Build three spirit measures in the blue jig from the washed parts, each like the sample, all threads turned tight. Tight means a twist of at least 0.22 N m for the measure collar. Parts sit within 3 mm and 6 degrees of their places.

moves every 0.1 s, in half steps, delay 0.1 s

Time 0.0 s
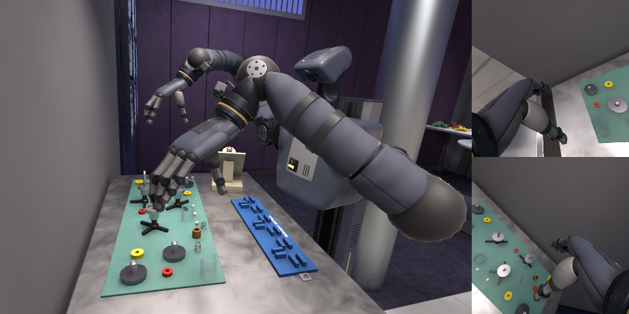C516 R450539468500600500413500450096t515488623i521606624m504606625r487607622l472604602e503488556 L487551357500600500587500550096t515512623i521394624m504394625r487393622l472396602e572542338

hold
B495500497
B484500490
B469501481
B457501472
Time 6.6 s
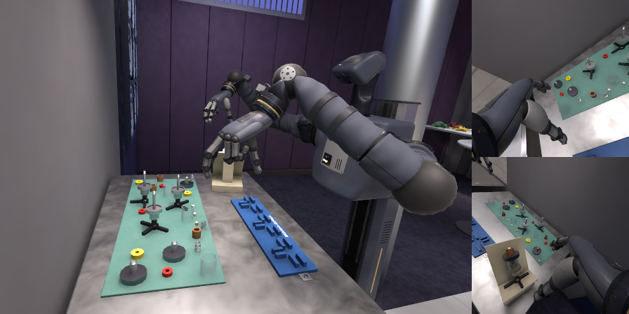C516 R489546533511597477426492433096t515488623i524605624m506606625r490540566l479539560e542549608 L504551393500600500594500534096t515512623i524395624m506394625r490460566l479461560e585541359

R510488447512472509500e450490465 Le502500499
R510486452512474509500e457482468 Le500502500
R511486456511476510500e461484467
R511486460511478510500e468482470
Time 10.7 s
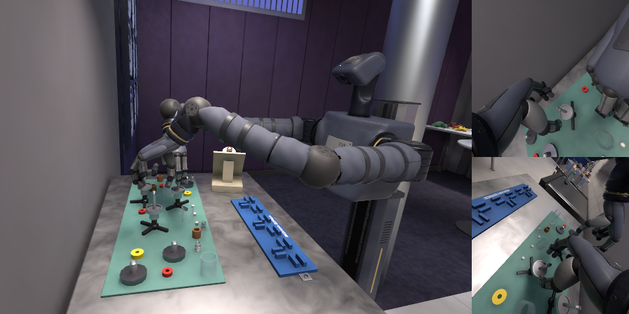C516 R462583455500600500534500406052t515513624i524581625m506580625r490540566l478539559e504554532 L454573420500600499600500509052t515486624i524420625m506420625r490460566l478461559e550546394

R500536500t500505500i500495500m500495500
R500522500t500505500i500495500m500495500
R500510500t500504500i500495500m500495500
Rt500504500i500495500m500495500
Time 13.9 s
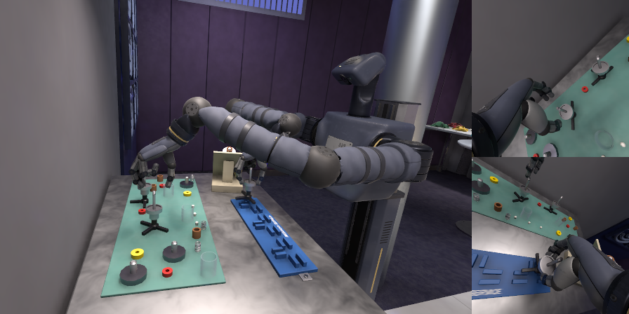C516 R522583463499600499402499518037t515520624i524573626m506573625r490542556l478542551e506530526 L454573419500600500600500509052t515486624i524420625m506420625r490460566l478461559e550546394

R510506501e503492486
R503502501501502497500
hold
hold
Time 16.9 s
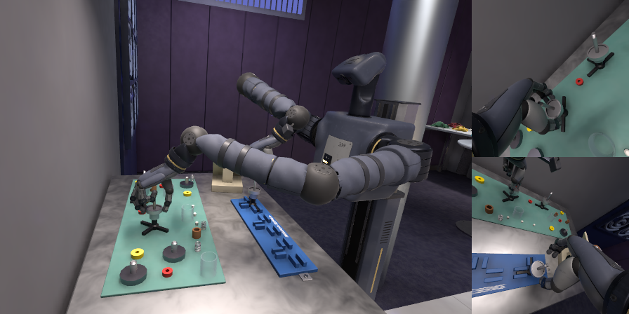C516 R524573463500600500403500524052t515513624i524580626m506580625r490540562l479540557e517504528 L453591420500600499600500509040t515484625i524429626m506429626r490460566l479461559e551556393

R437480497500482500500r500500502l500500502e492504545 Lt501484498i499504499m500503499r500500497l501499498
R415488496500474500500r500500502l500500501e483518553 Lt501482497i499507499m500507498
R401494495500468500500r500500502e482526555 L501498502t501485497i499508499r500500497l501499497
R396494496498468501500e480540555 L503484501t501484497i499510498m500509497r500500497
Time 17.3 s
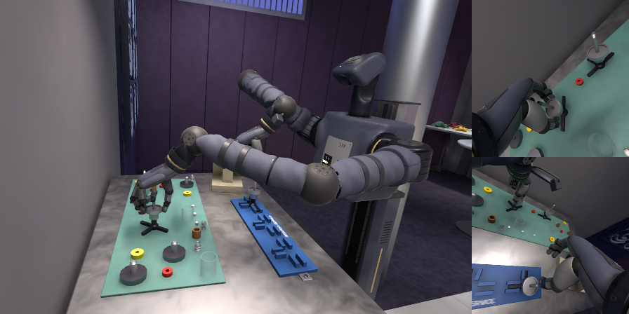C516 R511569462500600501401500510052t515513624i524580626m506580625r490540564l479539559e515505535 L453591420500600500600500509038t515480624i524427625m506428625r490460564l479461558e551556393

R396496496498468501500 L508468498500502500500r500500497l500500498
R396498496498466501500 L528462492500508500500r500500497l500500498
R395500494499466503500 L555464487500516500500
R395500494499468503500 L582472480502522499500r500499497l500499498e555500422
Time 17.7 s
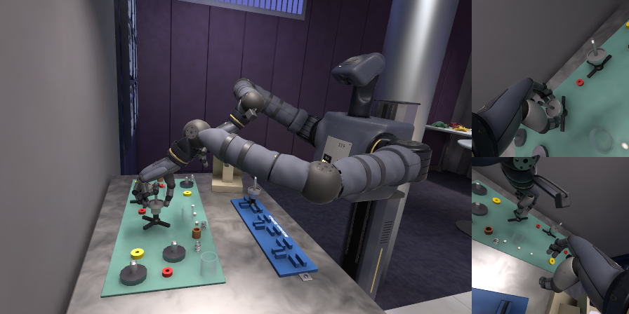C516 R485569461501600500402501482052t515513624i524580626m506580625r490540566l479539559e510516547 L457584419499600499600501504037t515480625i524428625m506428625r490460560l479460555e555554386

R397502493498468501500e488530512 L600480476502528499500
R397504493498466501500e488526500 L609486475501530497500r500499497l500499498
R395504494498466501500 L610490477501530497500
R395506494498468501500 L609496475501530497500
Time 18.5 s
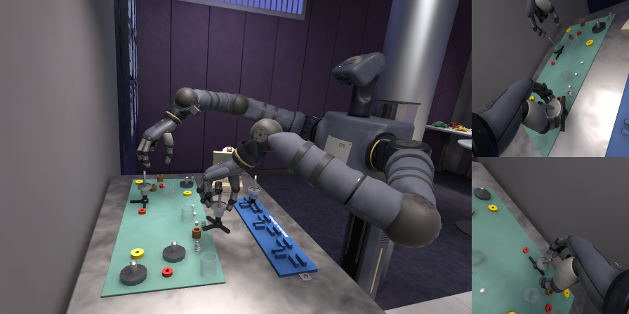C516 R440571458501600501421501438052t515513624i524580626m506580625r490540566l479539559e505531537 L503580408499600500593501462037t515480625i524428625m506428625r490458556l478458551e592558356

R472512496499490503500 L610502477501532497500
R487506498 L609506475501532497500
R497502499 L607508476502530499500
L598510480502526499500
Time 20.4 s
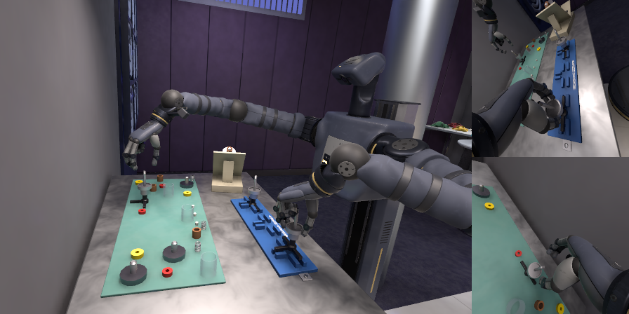C516 R434573458500600500426500433052t515513624i524580626m506580625r490540566l479539559e504534534 L544586399500600500571500430037t515480625i524428625m506428625r490458556l478458551e630555350

L500508500
L500504500
hold
hold
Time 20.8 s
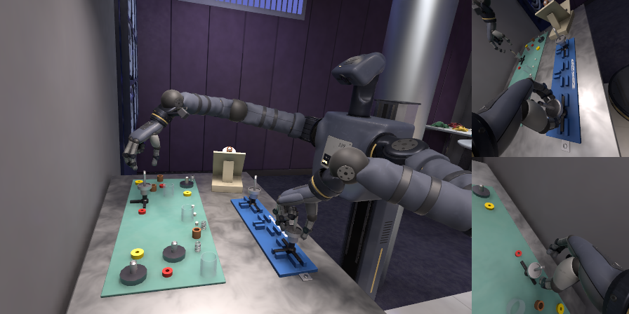C516 R434573458500600500426500433052t515513624i524580626m506580625r490540566l479539559e504534534 L544588398500600500571500430037t515480625i524428625m506428625r490458556l478458551e631555350

hold
R500512500 L501506502t501492499i500505499m500504499
R500528500 L501512502t501500500i500501500m500501500
R501544502e498512508 L500510500t500501500i500498500m500498500
R499554503 Lt500502500i500497500m500497500
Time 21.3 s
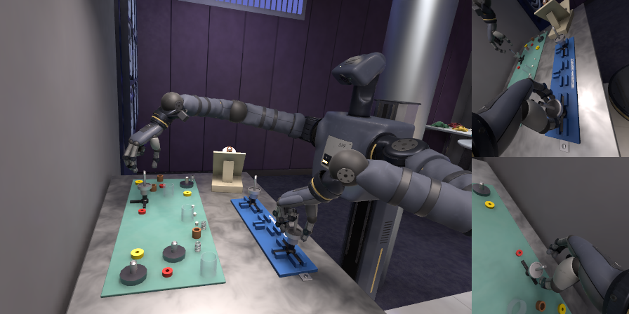C516 R434577458499600500426500433052t515513624i524580626m506580625r490540566l479539559e504536535 L544590399500600500571500430039t516482625i524428626m506428625r490458556l478458551e631556350

R498556501 Lt500503500i500496500m500496500
R500552500t500504500i500495500m500496500 L500496500t500505500i500495500m500495500r500501502l500501501
R500536500t500505500m500495500 L500480500t500503500r501503503l501502505
R502522499t500505500i500495500 L501460502t500501500r500501506l500501503e496486498
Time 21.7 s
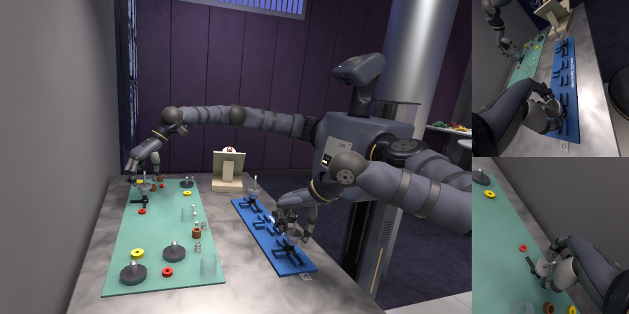C516 R434589458500600500426500433048t515515624i524578626m506578625r490540566l479539559e503541536 L544589398500600500571500430048t515486625i524423626m506423625r490459557l478459552e631556350

R502510499t500504500i500494500m500496500 L501440502r500500504l501502504
Rt500504500i500494500m500496500 L500428500500498500500t500499500r500501503l501502503
Rt500499500i500494500m500496500 L492438498500496500500r500500502
Rt501500500i499498500m500500501 L480458498500494500500t500495500i499505500m500504500r500500504l500500503
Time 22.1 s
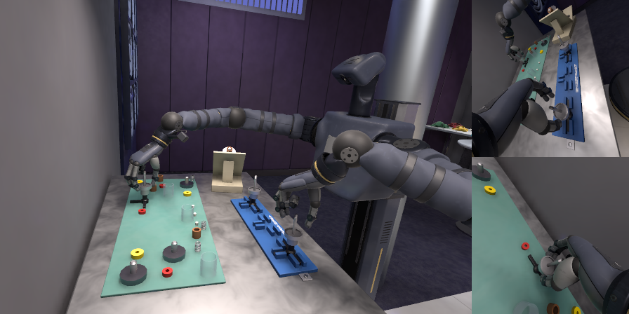C516 R434591458500600500426500433040t515518625i524572626m506573625r490540566l479539559e503541536 L544575398499600500572501431049t515486625i524421626m506421625r490461563l479461557e627553349

Rt501507499i499497499m500499500 L455480495500486500500t500495500m500505500
Rt501515498i499495499m500496499r500500497l500500497 L428498493499478498500t500495500i500505500m500505500
Rt501518497i499492498m500493498l501500497 L408510491499472498500t500498500i500501500m500501500
R498498501i499491498r500500497 L397516488500468500500t500493498i500504499m500503499r500500499l501500499
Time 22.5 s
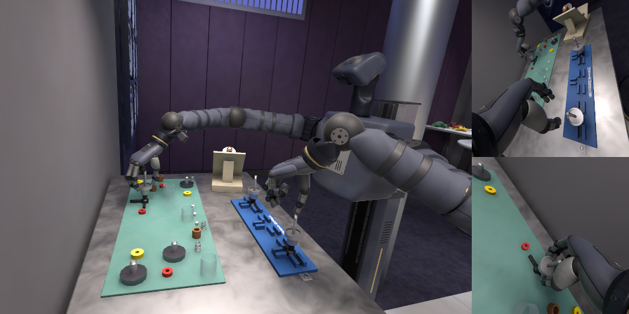C516 R434591458499600500426500433038t515520624i524572626m506573625r490540564l479539558e503541536 L532572397500600500580500440039t516481625i524427626m506427625r490460566l478461559e613555350

R501482502t501517497i499489498m500492498r500500497l501501498 L394518488499466503500t500498500i500502500m500502500r500499500l501500500
R509464499l500500498 L394522488499466503500t500493499i500504500m500504499r500500499l500500499e425504520
R533452492i499490498r500500497l500500498 L394524488498468501500t500499500i500501500m500501500r500500501l500500501
R557450486r500500497l500500498 L394524488498468501500t499502500i500499500m500499500
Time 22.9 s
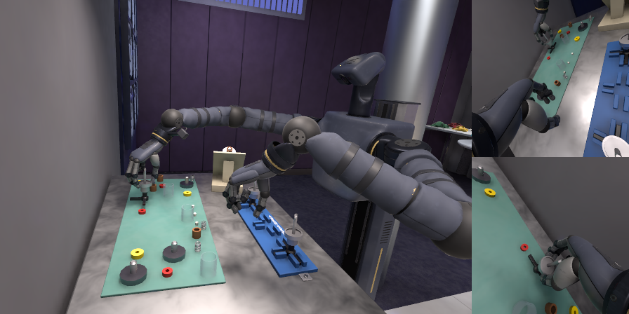C516 R436586457500600500426500433037t514520625i524571626m506572625r490540561l479540555e504537537 L508577394501600501593500463031t516475624i524430625m506430625r490460565l479461559e595557355

R581460479 L394526488499466503500
R596470474500498500500r500501498l500501498e508462525 L394530488499466503500
R603478472 L395532489497466502500e424498544
R605484473 L397532488497468502500
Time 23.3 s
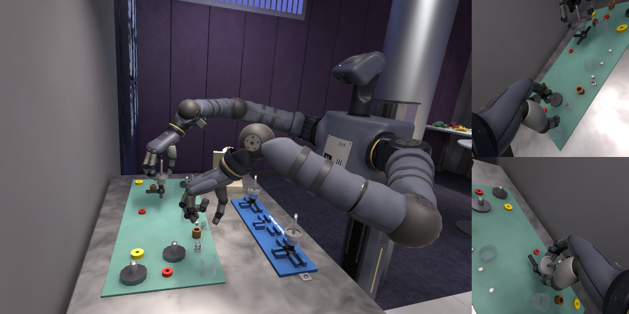C516 R454578452499600500426499432037t514520625i524571626m507572625r490540558l479540553e505529543 L484583392501600501599499487035t515478624i524428625m506428625r490460566l479461560e578558364

R605488473t502517496r499501499l500501499 L396532487499468503500
R606492470501498497500 L398538487499468503500
R605496468 L411540489497472502500
R606498470r500501499l500500499e506476480 L427538491497476502500
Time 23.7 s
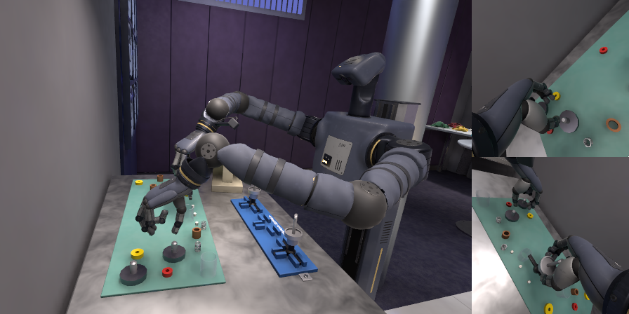C516 R478575446499600500427500432037t515520624i524571626m507572625r490541557l478542552e507525543 L462590389501600501599499511035t515478624i524428625m506428625r490460566l479461560e561557379

R607502472e508474474 L451532493499484503500
R607502472e507478465 L476524496499492503500
R606504470e505482459 L491514496
R606508470500498500500e508482453
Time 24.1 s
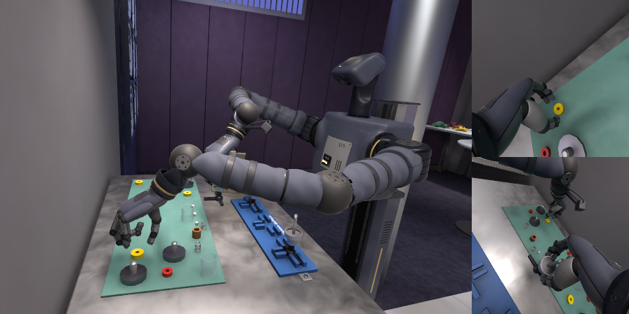C516 R502576439500600500427500432037t515520624i524571626m507572625r490542556l478541551e508520535 L452597388500600500598499521035t515478624i524428625m506428625r490460566l479461560e556557386

R604514471e510484447
R601516473e512488439
R590518475e513492441
R576522479e513498445
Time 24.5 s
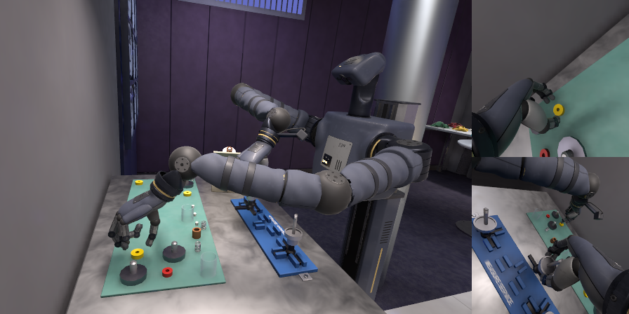C516 R524579433499600500427500431037t515520624i524571626m507572625r490542556l478541551e511517522 L452597388500600500598500521035t515478624i524428625m506428625r490460566l479461560e556558386

R550524486e506504464
R526520493e503506477
R509512499501498497500e500504493
R503504501
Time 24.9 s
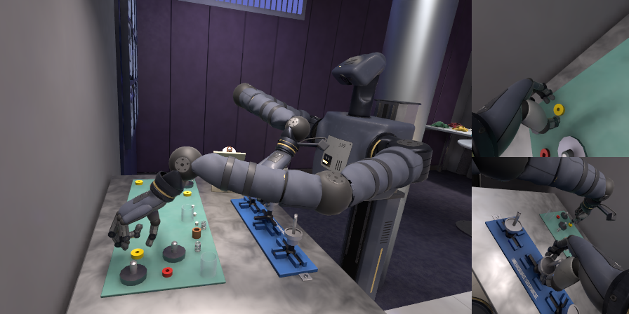C516 R534584430499600500427500432037t515520624i524571626m507572625r490542556l478541551e512518516 L452597388500600500598500521035t515478624i524428625m506428625r490460566l479461560e556558386

R500500500500500500500
hold
hold
hold
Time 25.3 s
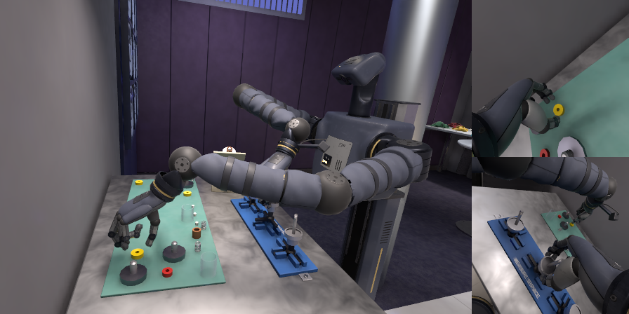C516 R534584430500600500428500431037t515520624i524571626m507572625r490542556l478541551e512518516 L452597388500600500598500521035t515478624i524428625m506428625r490460566l479461560e556558386

hold
R499504503500498500500
R500510504500496500500
R502512503
R501510502
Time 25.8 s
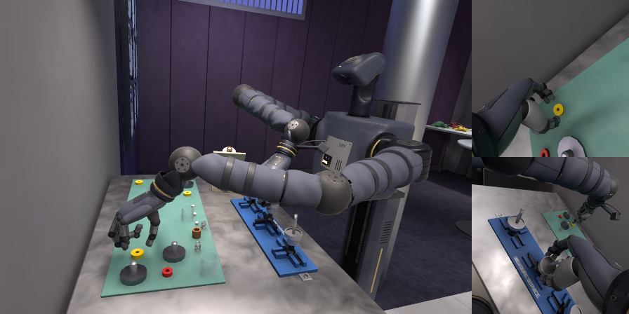C516 R534586431500600500429500430037t515520624i524571626m507572625r490542556l478541551e511519517 L452597388500600500598500521035t515478624i524428625m506428625r490460566l479461560e556558386

R500510500
R502508499
R502504499
hold
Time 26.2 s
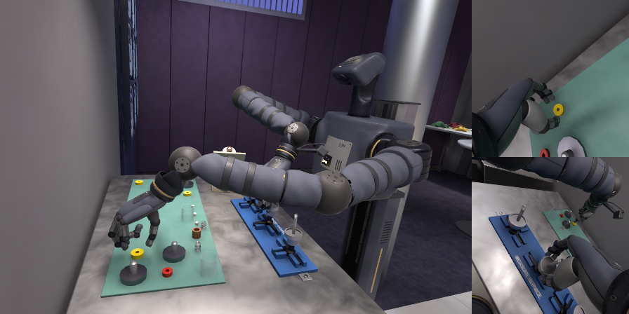C516 R534588431500600500429500430037t515520624i524571626m507572625r490542556l478541551e511520516 L452597388500600500598500521035t515478624i524428625m506428625r490460566l479461560e556558386

hold
L500512500
L500526500
L500526500
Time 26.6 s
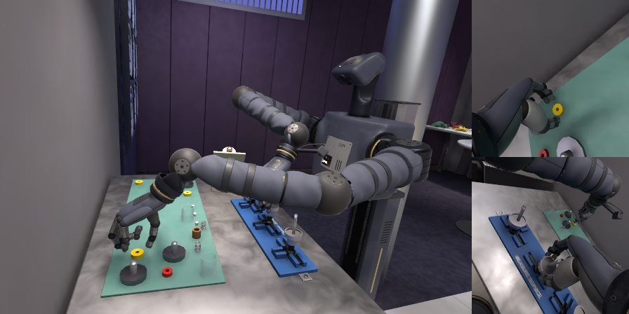C516 R534588431500600500429500430037t515520624i524571626m507572625r490542556l478541551e511520516 L452600388500600500598500521035t515478624i524428625m506428625r490460566l479461560e556559386

L498520501
L499514503
L501510502
hold
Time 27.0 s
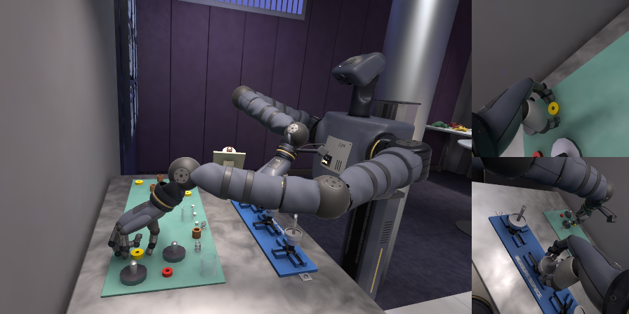C516 R534588431500600500429500430037t515520624i524571626m507572625r490542556l478541551e511520516 L452603388500600500598500521035t515478624i524428625m506428625r490460566l479461560e556560387

L502504499
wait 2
R500506500t501509499i499495499m500496499
R500512500t501500500i500499500m500499500 L500502500t500496500i500504500m500504500
R500510500t500498500i500502500m500502500 Li500505500
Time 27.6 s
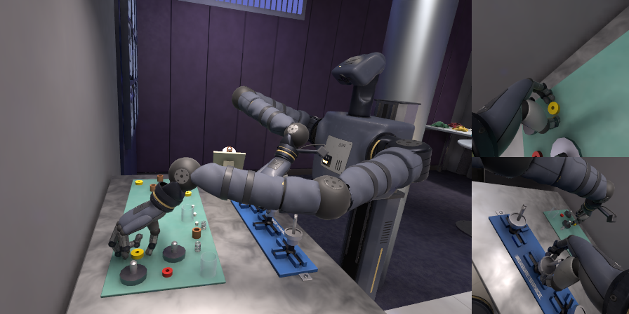C516 R534589431500600500429500430038t515519625i524572626m507572625r490542556l478541551e511521516 L452603388500600500598500521034t515478624i524428625m506429625r490460566l479461560e556561387

Rt500498500i500503500m500503500 L500504500m500504500
Rt500497500i500504500m500504500 Lt500495500i500504500m500504500
Rt500496500i500507500m500505500r500499502l500499501
Rt500498500i500505500r500497503l501497503 Lt500498500i500501500m500500501
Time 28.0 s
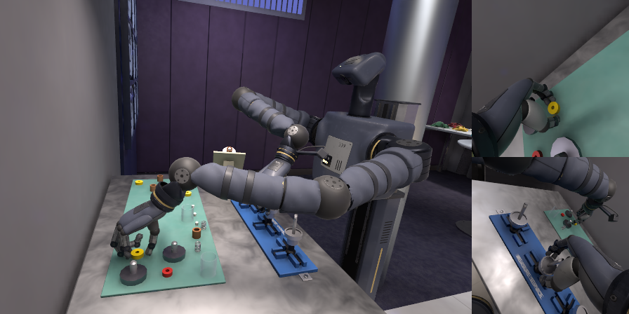C516 R534590431500600500429500430045t515516625i524575626m507576626r490542556l478541551e511521516 L452603388500600500598500521028t515477625i524434625m506434625r490460566l479461560e556561387

Rr500499506l501498505 Lt500493498i500503499m500502499r500500498l500500499
Ri499500500r500500504l501499503 Lt501489498i499505499m500504499r500500497l501500497
Rr500499503l500500502 Lr500500497
Rr500500502l500501503 Lr500500497l501499497
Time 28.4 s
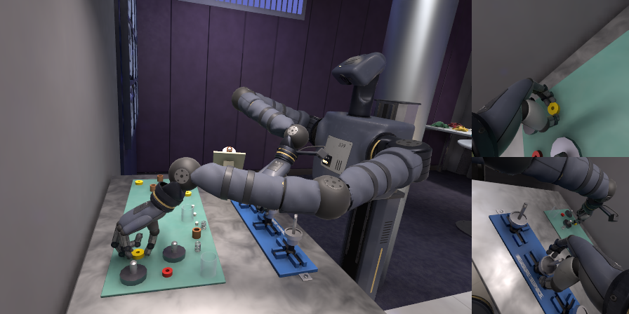C516 R534590431500600500429500430050t515514625i524579626m507579626r490540562l479539555e511521516 L452603388500600500598500521023t515474624i523436625m506436625r490460564l479461558e556561387

R498498501r500500502 Lt501491498i500504499r500500497l501500497
R498484501r500500502l500500503 Lt501492498r500500497
R499464498r500500502 Lt500493498i500503499r500500497l500500498
R499444498r500500502 Lt500494499
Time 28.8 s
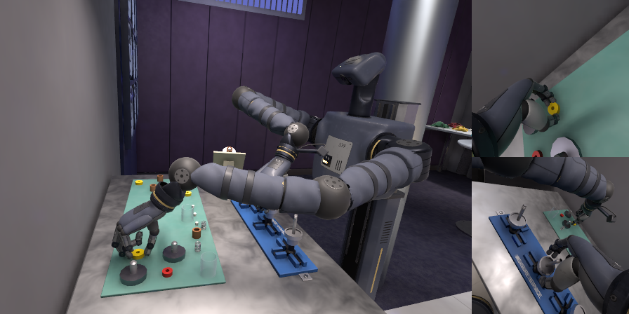C516 R534587431500600500429500430050t515514625i524579626m507579626r490540564l478539559e511520516 L452603388500600500598500521022t515473624i524437625m506436625r490460561l479461555e556561387

R500432500l501500501 L500500500i500502500r500499499l500499499
R495438503e510466517 L502488499l500499499
R487454506t500504500i500495500m500495500 L504472500r500498499
R468476517500502500500t500505500i500494500 L525458503500506500500t501496499r499499500
